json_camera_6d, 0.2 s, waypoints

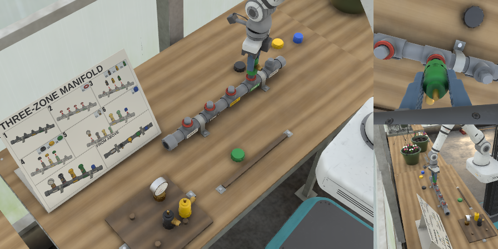R 212 -196 1541, 1 62 78, 47 -70 55, 31. Base. Camera 1228, 0 -61 -79
{"arm": {"position": [0.212, -0.196, 1.541], "rotation": [-0.885, -0.360, 0.295, 0.466, -0.697, 0.546], "gripper": 0.031}, "base": [0.000, 0.000, 0.000]}

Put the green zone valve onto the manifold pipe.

{"arm": {"position": [0.212, -0.192, 1.546], "rotation": [-0.890, -0.353, 0.290, 0.457, -0.700, 0.548], "gripper": 0.020}, "base": [0.000, 0.000, 0.000]}
